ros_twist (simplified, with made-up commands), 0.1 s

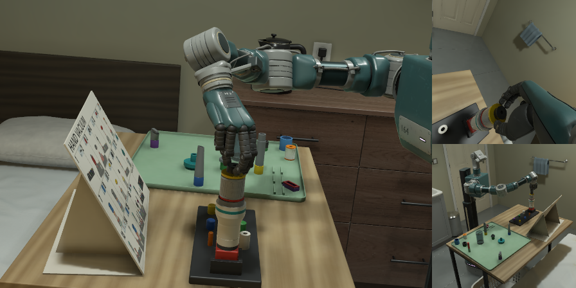R 574 166 236, 0 0 -100, -29 96 0, 33, tips 15 23 125, 23 71 126, 6 71 126, -10 41 66, -21 39 60. Base. Camera 880 1192 615, -24 -92 -31, -97 23 7

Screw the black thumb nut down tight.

twist: {linear: {x: -0.005, y: 0.003, z: 0.003}, angular: {x: 0.03, y: 0.01, z: 1.10}}
gripper: {position: 0.033}
thumb: {thumb_x: 0.000, thumb_y: 0.000, thumb_z: 0.000}
index: {index_x: 0.000, index_y: 0.000, index_z: 0.000}
middle: {middle_x: 0.000, middle_y: 0.000, middle_z: 0.000}
ring: {ring_x: 0.000, ring_y: 0.000, ring_z: 0.000}
little: {little_x: 0.000, little_y: 0.000, little_z: 0.000}
cmd_vel: {linear: {x: 0.000, y: 0.000}, angular: {z: 0.00}}
